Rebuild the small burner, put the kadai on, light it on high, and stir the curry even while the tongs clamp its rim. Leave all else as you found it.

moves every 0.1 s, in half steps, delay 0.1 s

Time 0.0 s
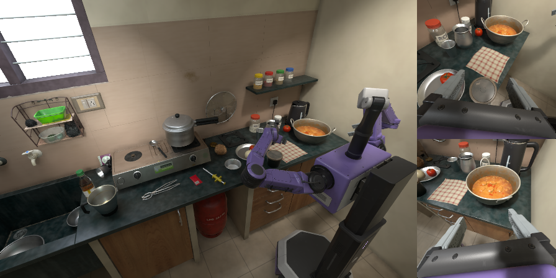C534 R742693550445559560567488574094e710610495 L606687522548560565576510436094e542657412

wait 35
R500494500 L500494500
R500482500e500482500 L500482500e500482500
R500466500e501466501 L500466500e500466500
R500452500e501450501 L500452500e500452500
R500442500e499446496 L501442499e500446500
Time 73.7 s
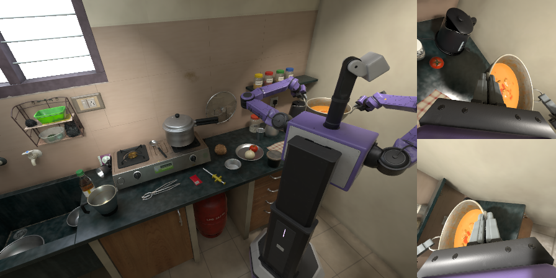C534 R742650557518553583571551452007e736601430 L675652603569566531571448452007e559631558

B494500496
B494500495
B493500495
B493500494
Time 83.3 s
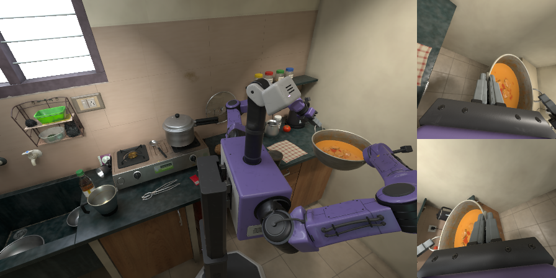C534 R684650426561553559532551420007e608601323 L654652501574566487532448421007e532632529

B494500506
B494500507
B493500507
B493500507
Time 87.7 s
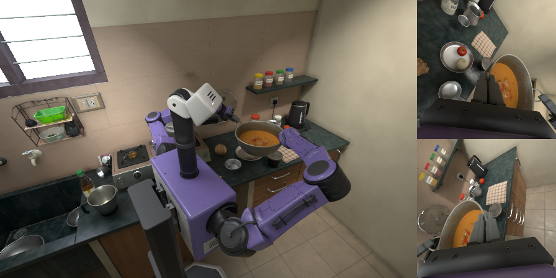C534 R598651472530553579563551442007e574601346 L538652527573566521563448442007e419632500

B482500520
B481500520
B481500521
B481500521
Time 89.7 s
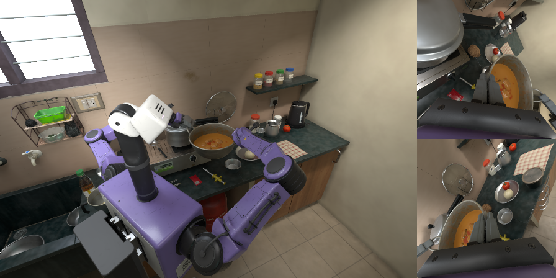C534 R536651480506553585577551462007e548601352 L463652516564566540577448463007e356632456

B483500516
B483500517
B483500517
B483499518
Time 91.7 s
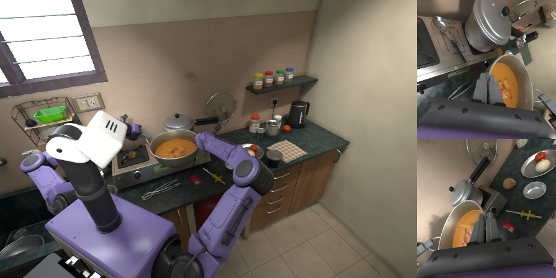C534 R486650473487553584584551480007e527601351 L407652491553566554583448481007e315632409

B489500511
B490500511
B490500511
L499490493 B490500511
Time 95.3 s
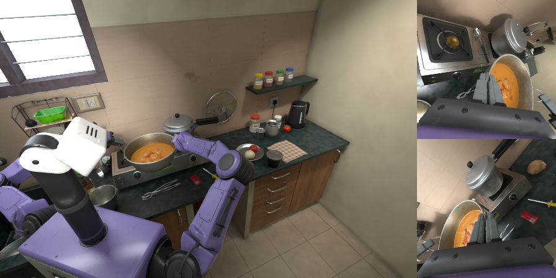C534 R454650474473553580586551495007e515601360 L373652478543566562585448496007e297632380

B514500516
B515500517
B516500517
B516500518
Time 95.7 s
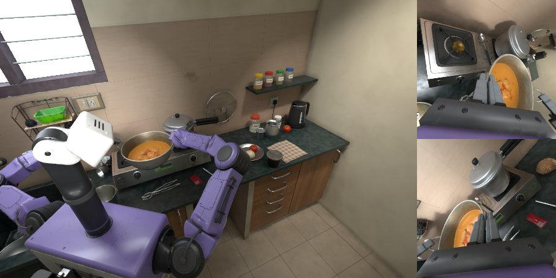C534 R448650481469553579586551499007e514601370 L367652482540566564586448500007e296632380

B517500519
B517500520
R500490492 B517500520
B517500520
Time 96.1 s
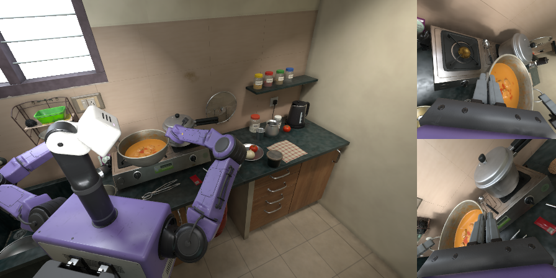C534 R441650490465553577586551504007e513601382 L360652486536566566585448504007e294632381

B518500520
B518500521
L500490492 B518500521
B518500521
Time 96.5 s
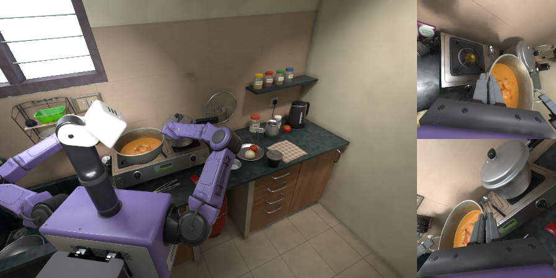C534 R433650498460553575585551509007e511601395 L352652490532566568585448509007e293632380

B518500520
B517500520
B516500519
L503488492 B516500518
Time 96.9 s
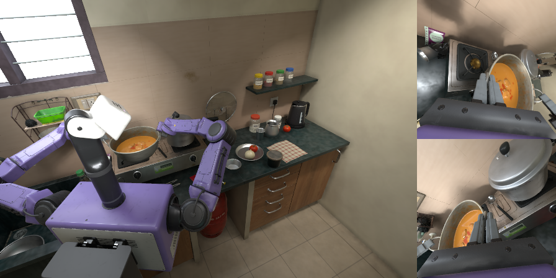C534 R424650506456553572585551514007e508601407 L344652493529566570584448514007e291632380

B516500517
B515500517
B514500517
R503490492 B513500515
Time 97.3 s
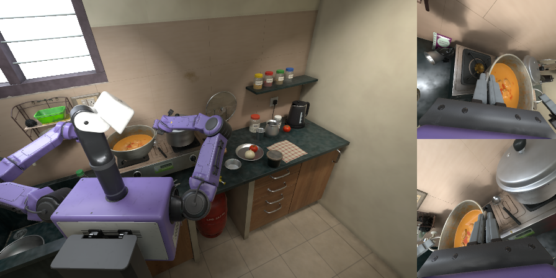C534 R416650512453553570584551518007e505601418 L337652495525566571584448518007e289631380

B512500514
B511500512
B510500511
B509500510
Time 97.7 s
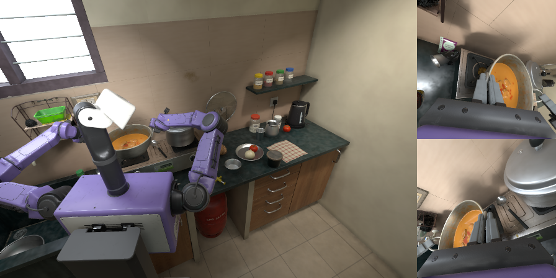C534 R410650516450553568583551521007e502601426 L331652496522566572583448522007e288631380

L503490492 B508500509
B506500507
B505500506
B504500504
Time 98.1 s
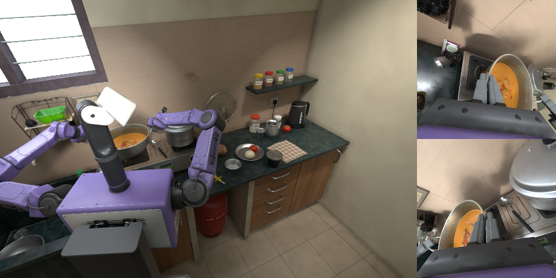C534 R406651519448553567583551523007e500601432 L328652497521566572582448524007e288631380

B503500503
hold
hold
hold
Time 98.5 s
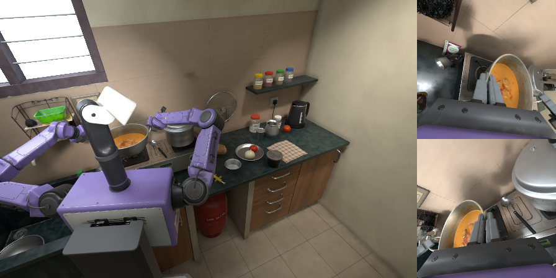C534 R404650520448553567582551524007e499601434 L327652498520566573582448524007e287632379

R501490499 L501490496
R497490511503496500500 L499490504501498501500
R490490530503494500500 L493490516501496501500
R486492545503492500500 L490490527501494501500
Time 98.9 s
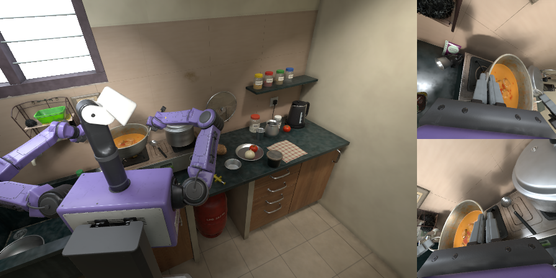C534 R404650522447553566582551525007e499601434 L326652498519566573582448525008e287631380

R481496558501492501500 L487494535501492501500
R480500565503490500500 L487500538501492501500
R478508566504490501500 L487508538501490501500
R480516562504490501500 L488516534501492501500
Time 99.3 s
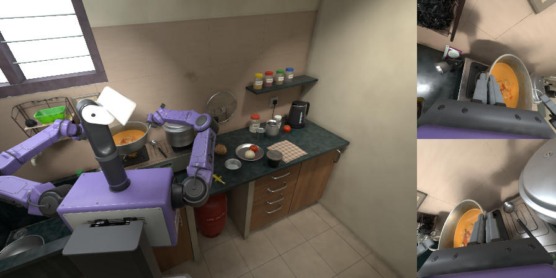C534 R400652533444554563581551529007e494609440 L324653506515566574581448529008e289626384

R484526549 L490524527500494500500
R487532535504494501500 L491530517500494500500
R491536517 L494536506
R497538503 L499538496
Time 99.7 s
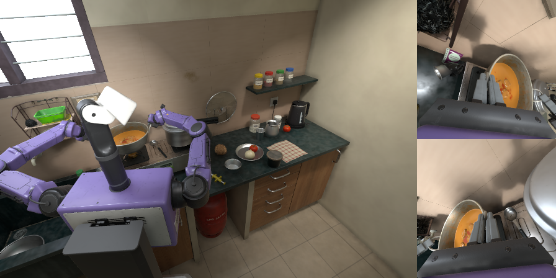C534 R397658543441553561579551533007e486622445 L322660512512566574579448533008e291623390

R500534494 L501534490
R503530492 L503530489
R504524490 L504524490
R506520492 L504520490
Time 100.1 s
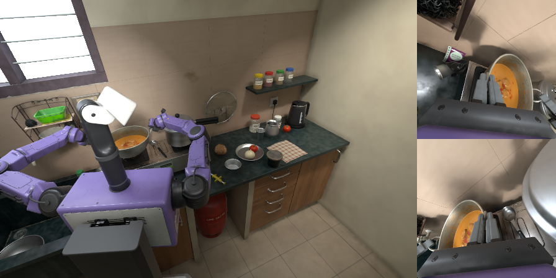C534 R396666544440553561579551533007e484627447 L321667513512566575579448533007e291624390

R504514493 L503514492
R503508492500500500500 L503510492
R503504492 L503504492
R503502492 L503500492
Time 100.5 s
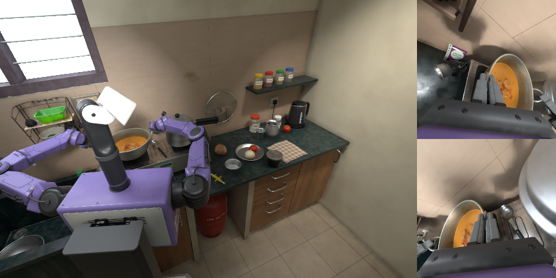C534 R396670544441553561579551533007e484629447 L321672513512566574579448533007e291625391

R503502492 L501502490
R501504493 L501504493
L501506493
hold
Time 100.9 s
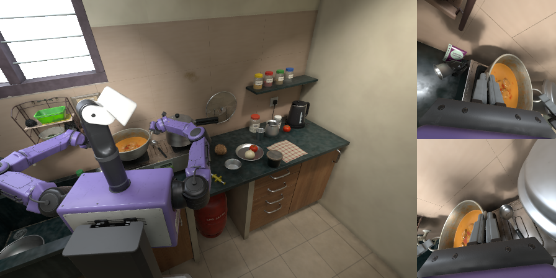C534 R396670543440552561579551533007e484629447 L321671512512565575579448533007e291625391

hold
R501494496501500501500 L501492496500500500500
hold
hold
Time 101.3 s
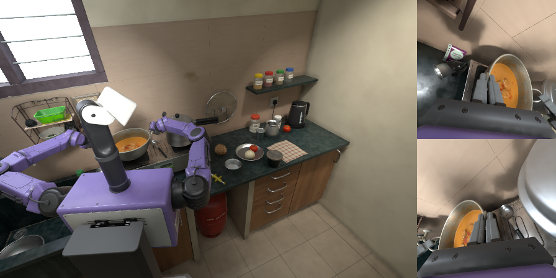C534 R396670543440552561579552533007e484630447 L321671512512565575579448533007e291625391

hold
R503492494 L501492493
R504490493 L501490493
L501490493
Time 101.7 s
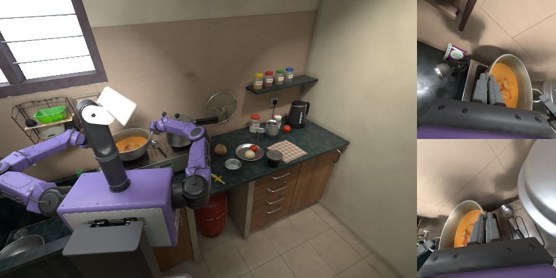C534 R396671544440552561579552533007e484630447 L321672513512565575579448533007e291625391

hold
hold
hold
hold
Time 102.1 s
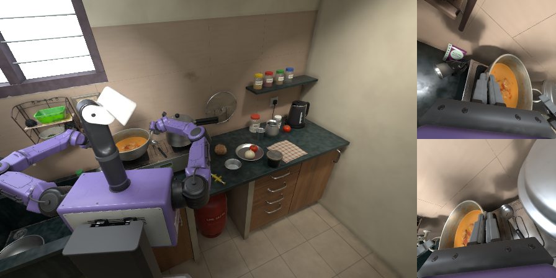C534 R396671544440552561579552533007e485629447 L321672513512565575579448533007e291625391

hold
hold
hold
R501496493500500500523 L503496494500500500523
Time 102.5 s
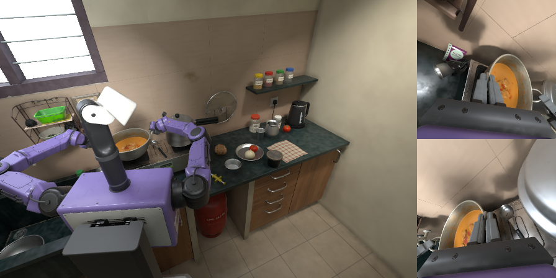C534 R396671544440552561579552533007e485629447 L321672513512565575579448533007e291625391

R501502493 L501504493
R500514494499498499500 L501512493500500503500
L500516497
hold
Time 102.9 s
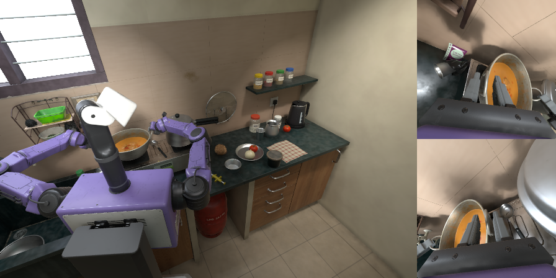C534 R397671542440552561579552533030e484630447 L322672511512565575579448533030e291625391

L499506501
hold
R504496493 L500498494
R507490490 L500494492
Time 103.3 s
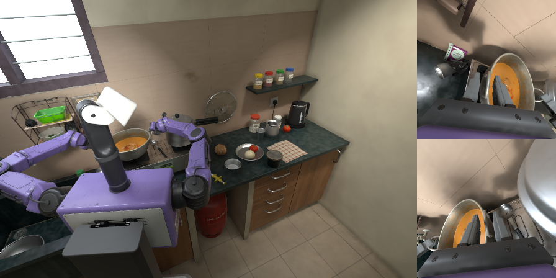C534 R396671543440552560579552533030e484631447 L321673512511565575579448533030e291625391

R517478483 L499484484
R528470472500500500503 L496470476
R546468455 L495454463
R558478442499500499517 L495450455
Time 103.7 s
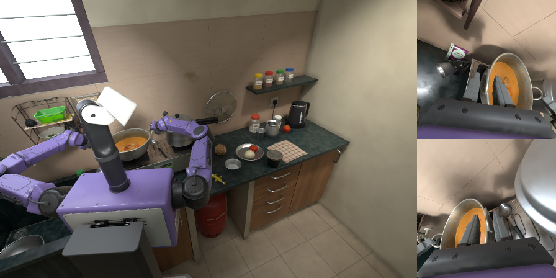C534 R400668540440552561579552533030e488627446 L321670509511565575579448533030e290626389

R571504433 L495456460
R580532427499500499535 L496470473
R585558424 L499484487
R590572426499502499527
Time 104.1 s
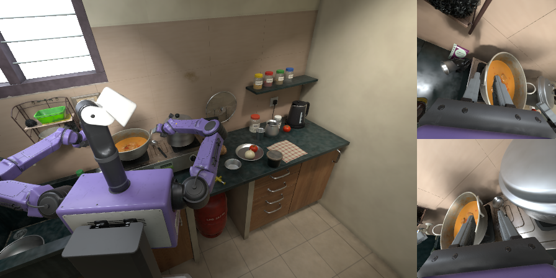C534 R412669528441553561579551533064e502618441 L320663502511565575579448533030e288631382

R595578429497508494500
R604578437497514489508
R612578446496520482500
R619576456495526477504 L500500500
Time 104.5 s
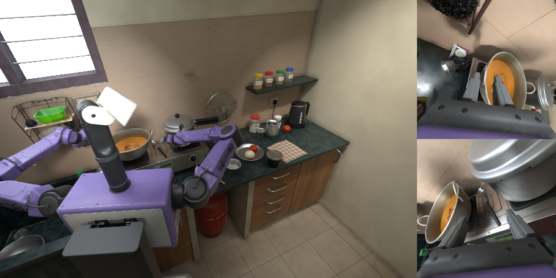C534 R429682517446555564583548528085e519621435 L320662502511565575579449533030e288631382

R625576458492530474500
R628572458490534473500
R630570456489536472500
R630568450487536470500
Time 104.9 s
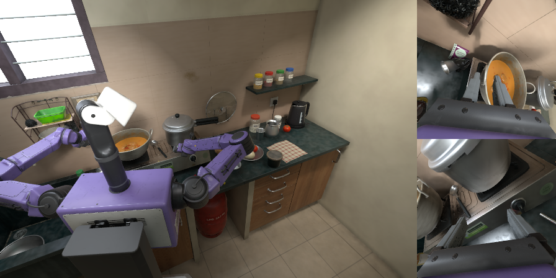C534 R451695509467565569593536511089e531625427 L320662502511565575579448533030e288631382

R629564443486536472500
R626560434485534473500
R624558426483534474500
R619554419485532476500
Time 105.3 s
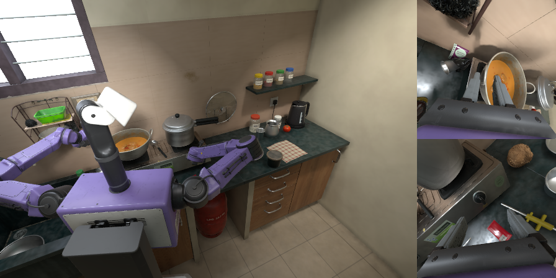C534 R473706499493573567597520488089e537626420 L320662502511565575579448533030e288631382

R615552412483530477500
R608548407485528482500
R600544405486524483500
R587540409489520486500
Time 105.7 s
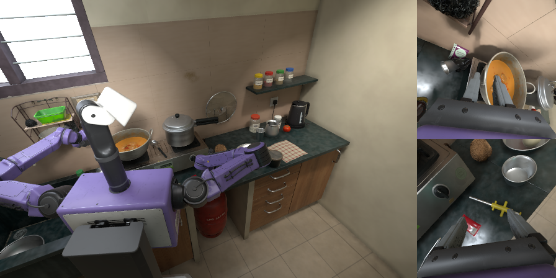C534 R493714484513579560595507470089e545628410 L320662502511565575579448533030e288631382

R564530426492514491500
R543520447494508494500
R523510472
hold
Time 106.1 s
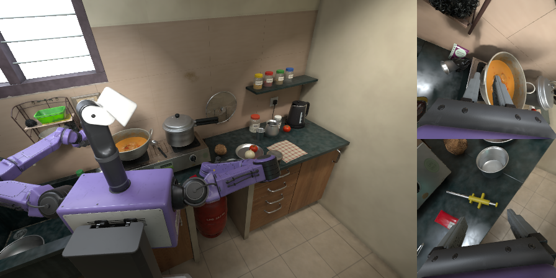C534 R504719471521581555593501463089e551634398 L320662502511565575579448533030e288631382

R504502499499502499500
hold
R500500500
hold
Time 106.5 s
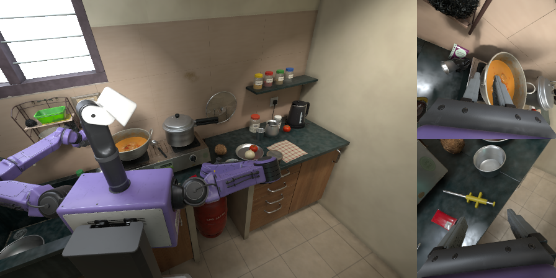C534 R504720471522581555593500463089e551635396 L320662502511565575579448533030e288631382

hold
R500500500
hold
hold
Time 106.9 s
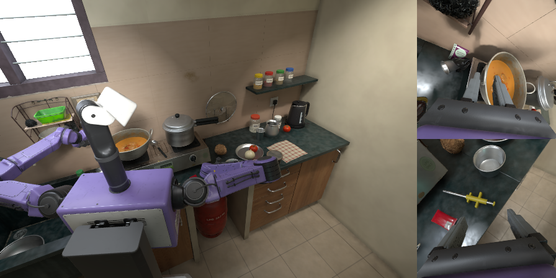C534 R504720471522581555593500462089e551635397 L320662502511565575579449533030e288631382

hold
hold
R499502501
R497504503
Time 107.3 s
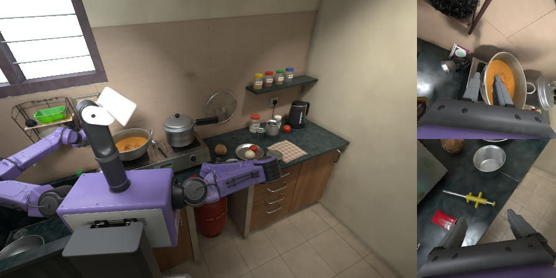C534 R504720471522581555593500462089e551635397 L320662502511565575579449533030e288631382

R497504503
hold
hold
R500500500
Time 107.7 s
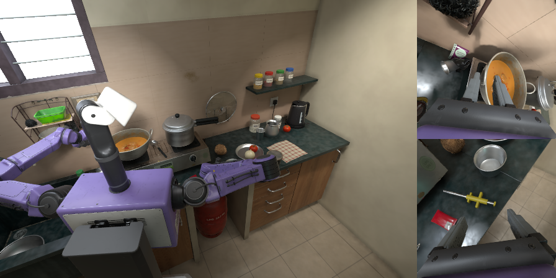C534 R504720471522581555593500462089e551635398 L320662502511565575579449533030e288631382

hold
R500502500
R501510507
R507520516
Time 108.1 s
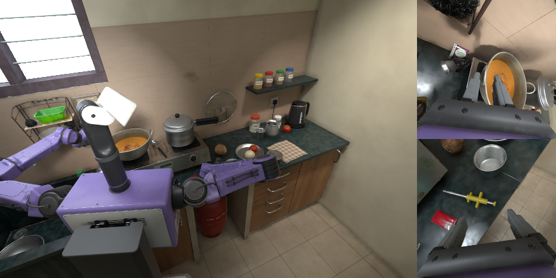C534 R504720471522581555593500462089e551635398 L320662502511565575579449533030e288631382

R511540531
R517558545
R517572554
R518574555
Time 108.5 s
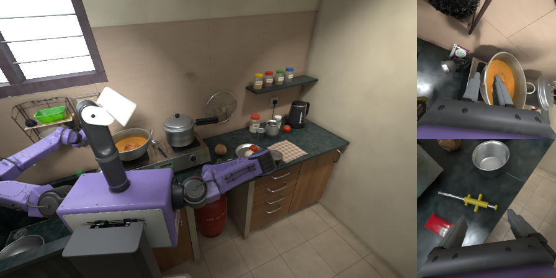C534 R506728477522581554593500462089e548633405 L320662502511565575579449533030e288631382

R517566548
R514554540
R510536527
R507522516
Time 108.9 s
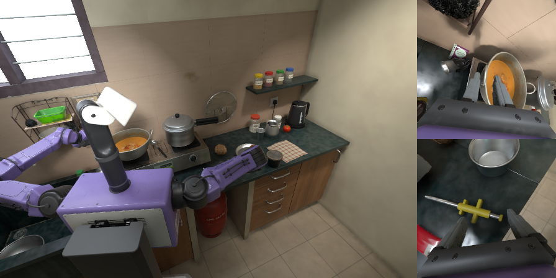C534 R509739486522581554593500462089e542636415 L320662503511565575579449533030e288631382

R504510507
hold
hold
hold
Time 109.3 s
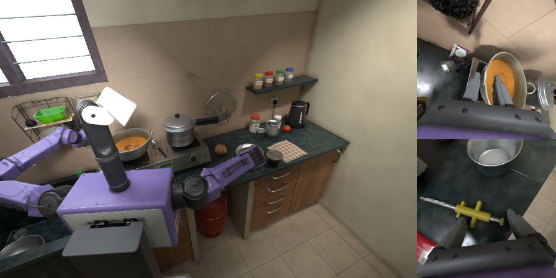C534 R509741487522581555593500462089e541637417 L320662502511565575579449533030e288631382

R500500500500500500481
hold
hold
hold
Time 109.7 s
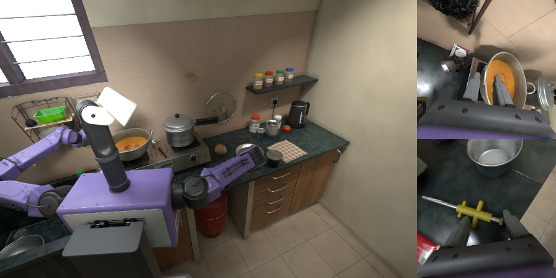C534 R509741487522581555593500462073e541637417 L320662502511565575579449533030e288631382

hold
hold
hold
hold
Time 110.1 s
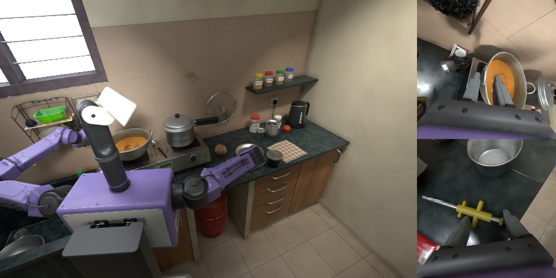C534 R509741487522581555593500462073e541637417 L320662502511565575579449533030e288631382

hold
hold
R500490500 L510492487
R499476499500498500500 L521486470499500501492
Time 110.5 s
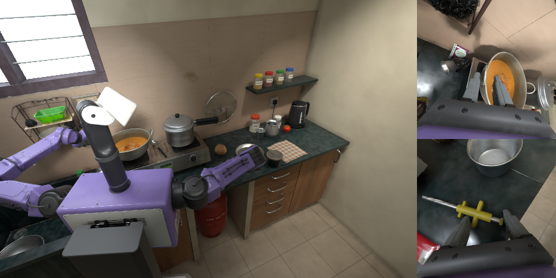C534 R509741487522581554593500462073e541637417 L320662502511566575579449533030e288631382

R496454490 L546480447494500508500
R490434479500496500500 L566480427490500515487
R476418459499492499500 L588492416484502527500
R462412442497486497500 L602508416477502537495
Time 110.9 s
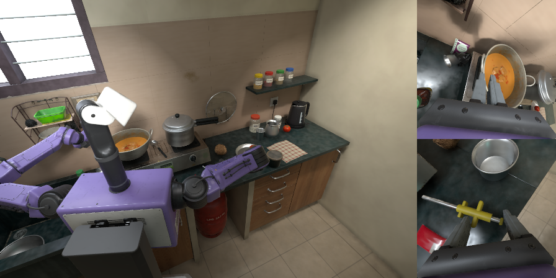C534 R508733485521581555593500464073e544635413 L328659493508569572582454535011e287633379

R442408436496480496500 L611530427471502545500
R425408441496476496500 L612548440469502548495
R408408461496472493500 L611566456471502542500
R395412479496470493500 L609578468477502534500
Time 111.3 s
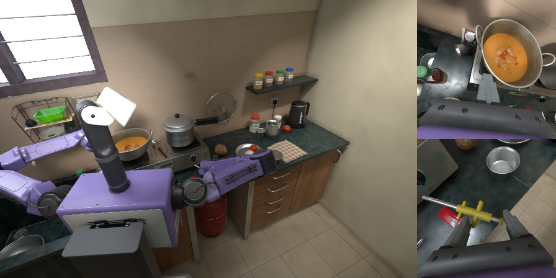C534 R498717474516582555597497476073e549631403 L348664481489579560591483539000e292618387

R385416501496468493500 L606588482486502523500
R380422515496468493500 L603596497491502514500
R375430530496468493500 L596604509
R375438544496466493500 L590608520
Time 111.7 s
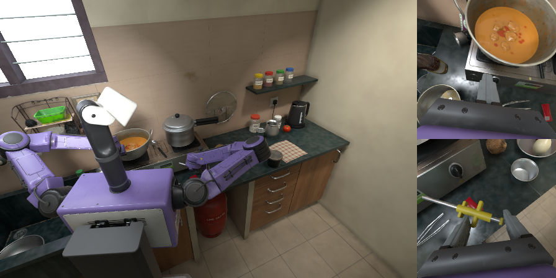C534 R479702474510582556600492494073e543621410 L366680478477582553592500539000e309603408

R377450560496466493500 L578608530
R378458573496468493500 L568604537
R383470584497470494500 L548586534
R389478595499470496500 L532562527
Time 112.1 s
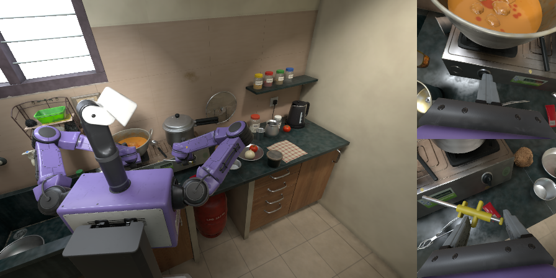C534 R458694484504584555598487514073e527611424 L380699483477582552592501539000e325608426

R400492604499472496500 L514532517
R410502611500476497500 L506512509
R421514614500480497500
R434520613501482499500
